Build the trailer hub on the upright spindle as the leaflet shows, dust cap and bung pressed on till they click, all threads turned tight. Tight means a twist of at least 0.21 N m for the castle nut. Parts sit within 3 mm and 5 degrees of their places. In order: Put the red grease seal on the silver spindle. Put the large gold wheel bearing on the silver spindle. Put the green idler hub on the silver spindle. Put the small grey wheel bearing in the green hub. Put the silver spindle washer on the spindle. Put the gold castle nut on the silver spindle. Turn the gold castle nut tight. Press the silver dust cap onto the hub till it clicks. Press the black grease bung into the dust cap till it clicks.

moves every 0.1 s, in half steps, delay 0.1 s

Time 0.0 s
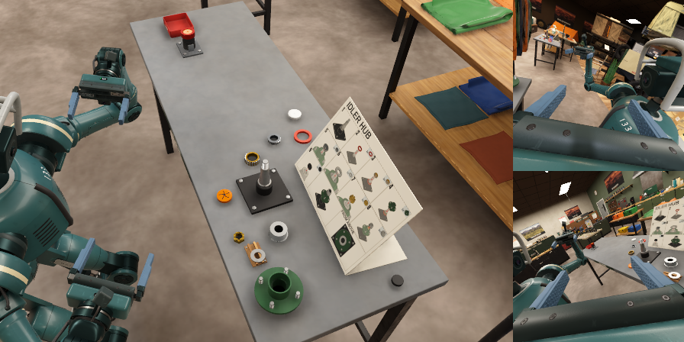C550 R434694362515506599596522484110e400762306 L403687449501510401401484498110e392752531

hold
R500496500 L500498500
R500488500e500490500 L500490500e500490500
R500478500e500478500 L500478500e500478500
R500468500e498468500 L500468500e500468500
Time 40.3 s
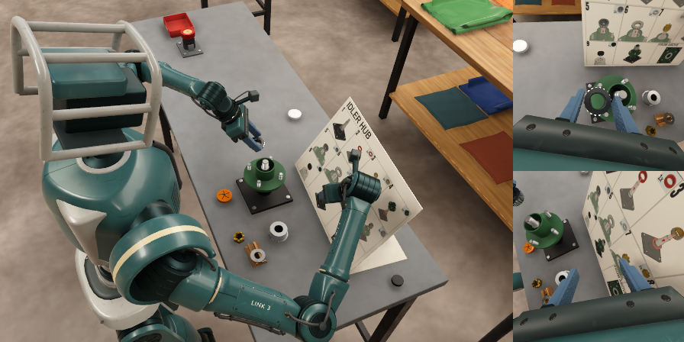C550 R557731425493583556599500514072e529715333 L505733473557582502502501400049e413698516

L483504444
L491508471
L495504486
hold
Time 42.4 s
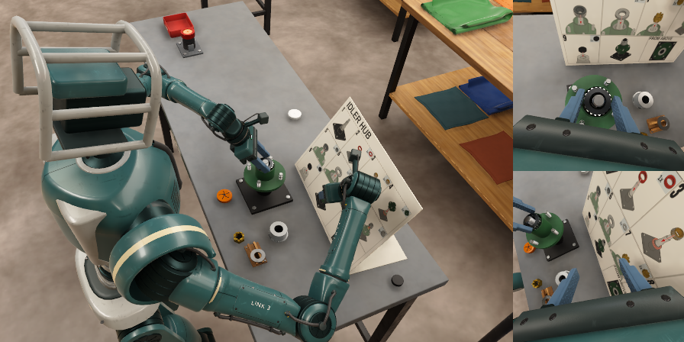C550 R557731425493583556599500513072e529715333 L512742462558582500500500400049e424707511

hold
hold
hold
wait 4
L492486500
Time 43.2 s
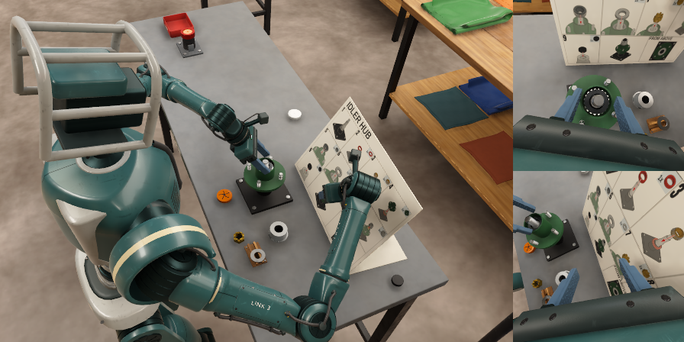C550 R557731425493583556599500513072e529715333 L512742462558582500500500400058e424707511

L483472496500502500500
L473462477500508500500
L469462453500516500500
L476486424500524500500e529498493
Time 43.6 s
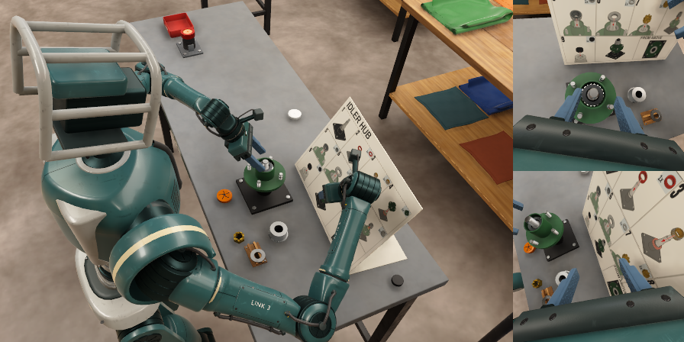C550 R557731425493583556599500514072e529715333 L507736459558582498496500400058e424705512

L490514402500532500500
L494528393500536502500
L494532395500534502500
L495538398500534500500
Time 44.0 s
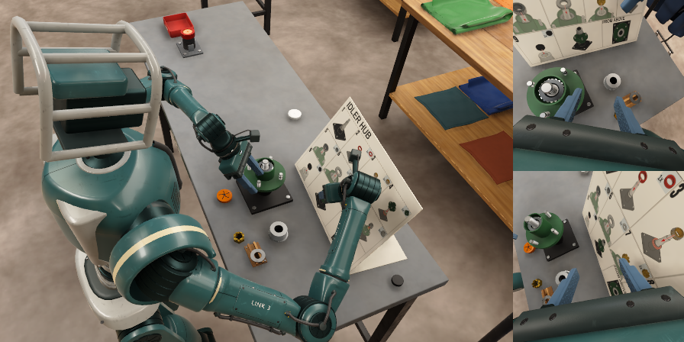C550 R557731425493583556599500513072e529715333 L505739437555582484472500404058e432707508

L496546400499536498500
L500556409498536500500
L503564416500536500500e533526461
L505568423500534500500e530524462
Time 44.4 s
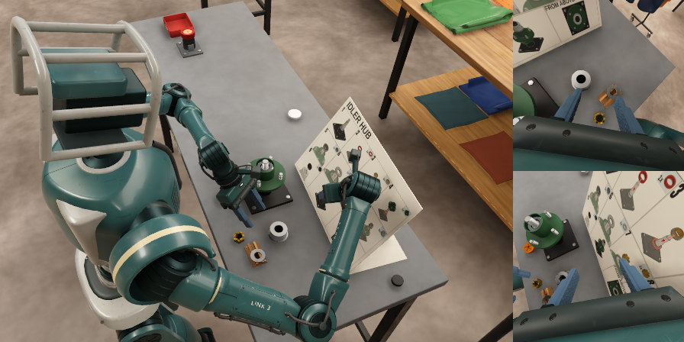C550 R557731425493583555599500513072e529715333 L504751416549582470447500415058e442715499

L507568434498532500500
L506554452498524500500
L504534470500514500500
L502516486500508500500
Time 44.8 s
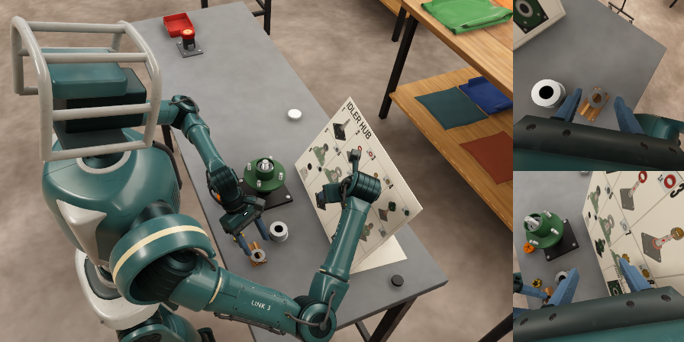C550 R557731425493583556599500513072e529715333 L506764403541582460431500428058e447720491

L501506496
hold
hold
L502506500
L502516500
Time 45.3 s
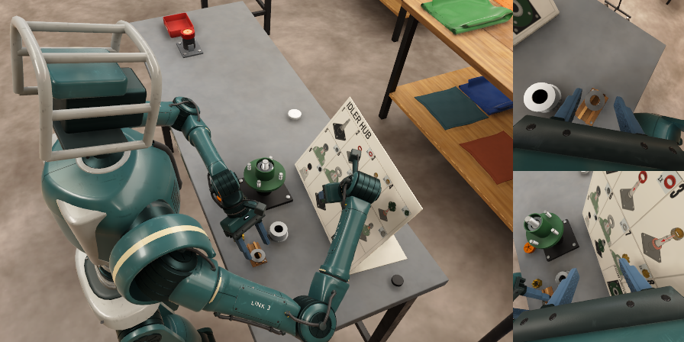C550 R557731425493583556599500514072e529715333 L506765402540582459429500430058e448721490

L504530499
L506536500
L504530499
L500520500
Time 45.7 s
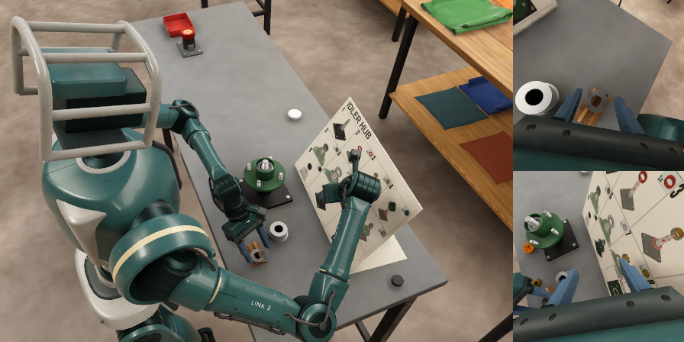C550 R557731425493583556599500513072e529715333 L507771402540582459429500430058e447723489

hold
hold
hold
L500500500500498500460
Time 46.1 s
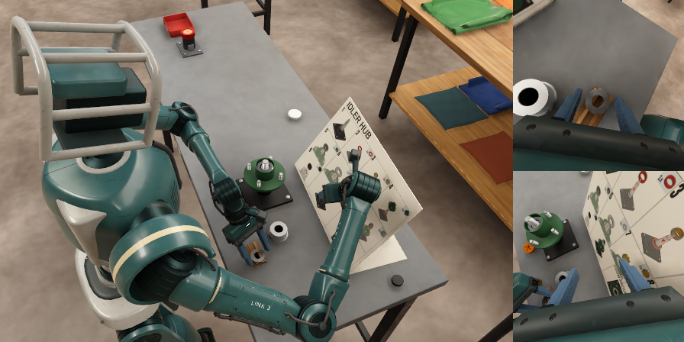C550 R557731425493583556599500513072e529715333 L507773402540582459429500430058e446724488

L500500500500498500460
L500500500500500500460
L500500500500500500460
L500500500500500500490
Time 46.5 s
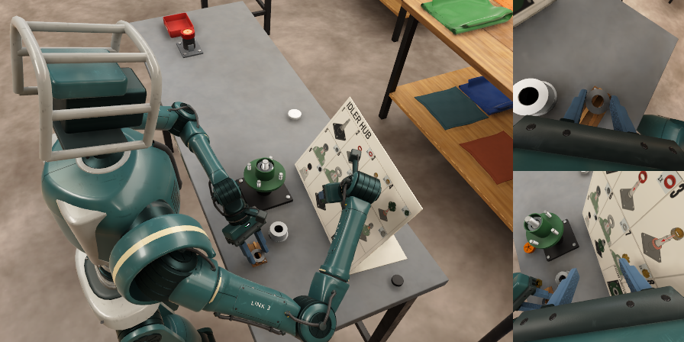C550 R557731425493583556599500513072e529715333 L507773402540582460429500429041e446725488

L500500500500500500490
L500492500500500500490
L500476502
L498456516500496500500
L494438540500490500500e493466535
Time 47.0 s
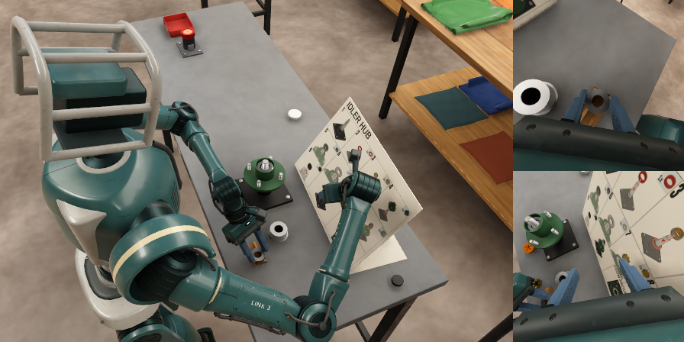C550 R557731425493583556599500513072e529715333 L507771402541582460429500429041e447724489

L489430561500486500500
L485430577500482500500
L485436583500478500500
L487438585500476500500
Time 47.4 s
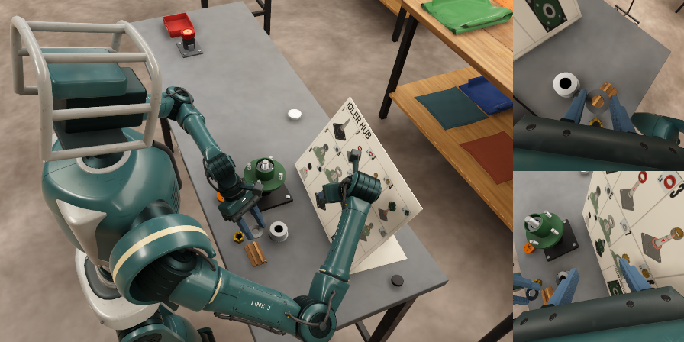C550 R557731425493583556599500514072e529715333 L504756414545582464437500422041e442716498

L488438590500476500500
L489442590500478502500
L495448594501478502500e446448542
L503456596502478500500
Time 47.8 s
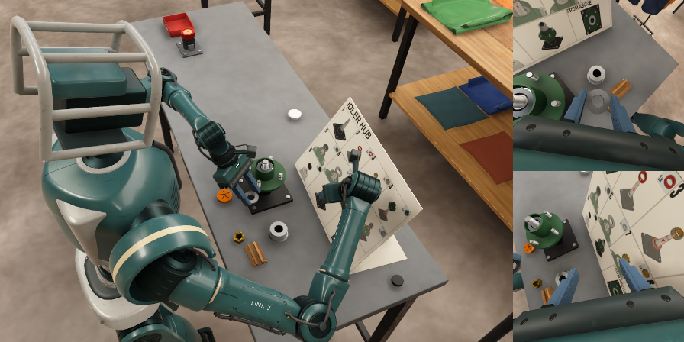C550 R557731425493583556599500514072e529715333 L502742434551582472452500412041e430707509

L507466601500478500500
L507484601500478500500
L505498586500482500500
L500508558500488500500
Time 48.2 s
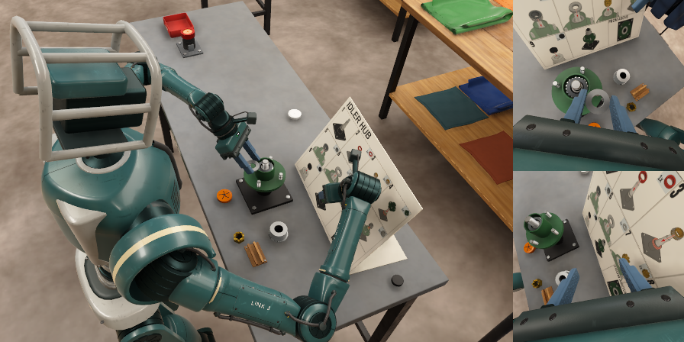C550 R557731425493583556599500514072e529715333 L502735456554582481468500405041e417698516

L497510534502492500500
hold
hold
hold
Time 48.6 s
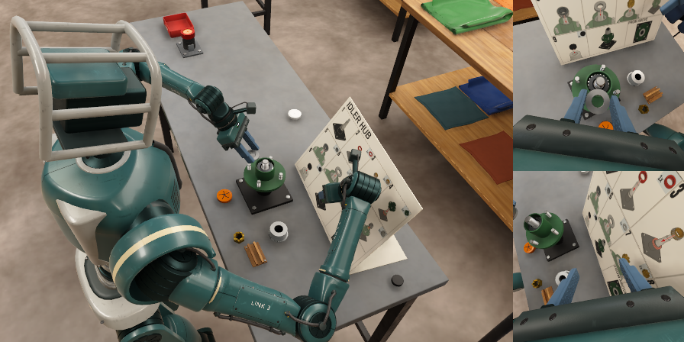C550 R557731425493583556599500513072e529715333 L502736464555582485474500403041e411697517

L513502497
L529504493
L542506488
L547508487
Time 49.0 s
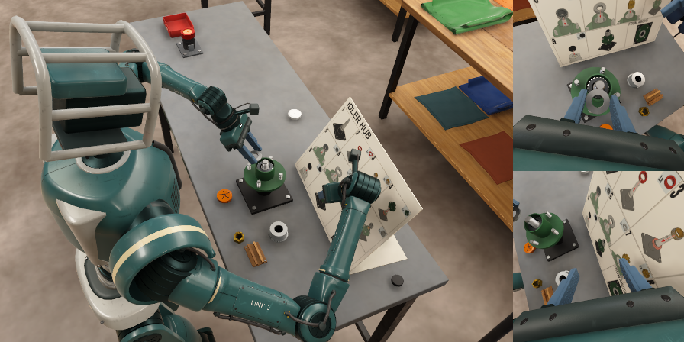C550 R557731425493583556599500513072e529715333 L505737464555582485474500403041e415698516

L531514493
L511520499
L500522500
L500520500
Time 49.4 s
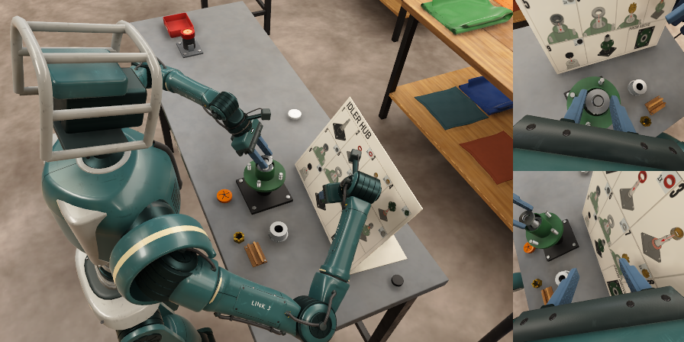C550 R557731425493583556599500513072e529715333 L512740462555582485474500404041e421701514

hold
L500502500
Le500494502
hold
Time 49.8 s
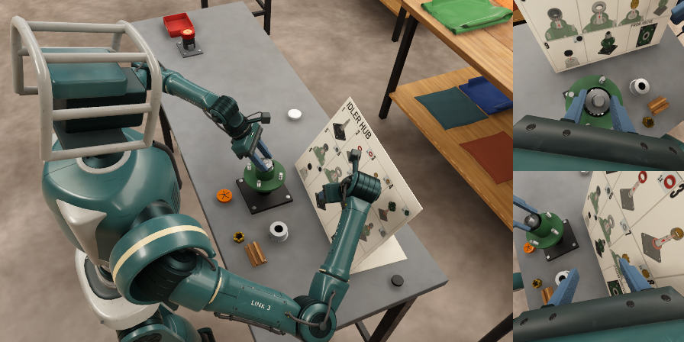C550 R557731425493583556599500514072e529715333 L512742462555582485474500403041e421702514

hold
L500500500500500500510
hold
hold
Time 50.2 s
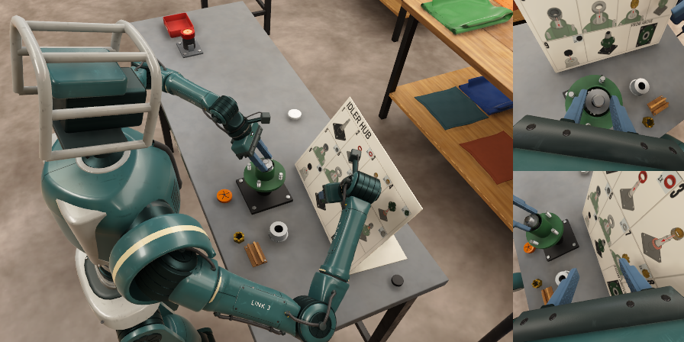C550 R557731425493583556599500514072e529715333 L512743462555582485474500403044e421702514

hold
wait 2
L493488502
L483474502
L467460492500506500500
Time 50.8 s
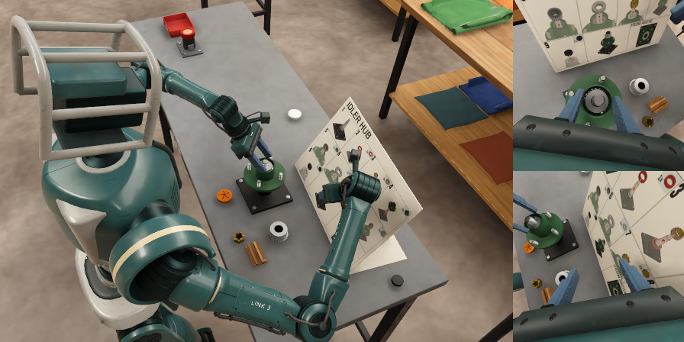C550 R557731425493583556599500513072e529715333 L511741462555582485474500403051e420701514

L455458474500516500500
L453480451501526502500
L456508431501532502500
L458520423501536502500
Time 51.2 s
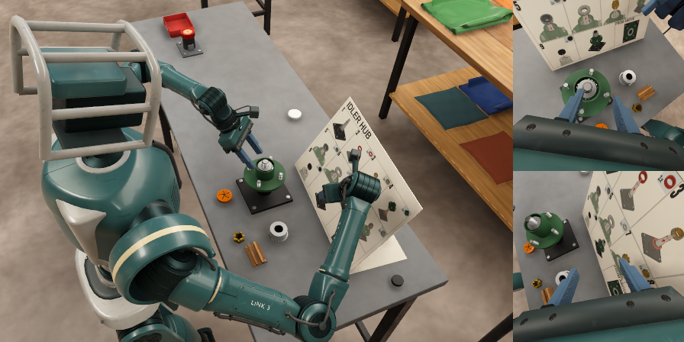C550 R557731425493583556599500514072e529715333 L503734456553582480463501407051e417698516

L460520424501536502500e520510495
L463524427501536502500e525514492
L468528430500534502500e528518488
L474536433500536502500
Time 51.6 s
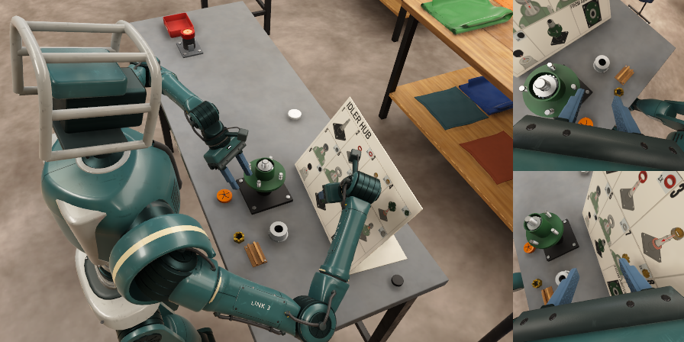C550 R557731425493583556599500513072e529715333 L494739440544584468439501420051e421701514

L480542439501536502500
L491552446501534502500
L500560451501534502500
L507564456501534502500
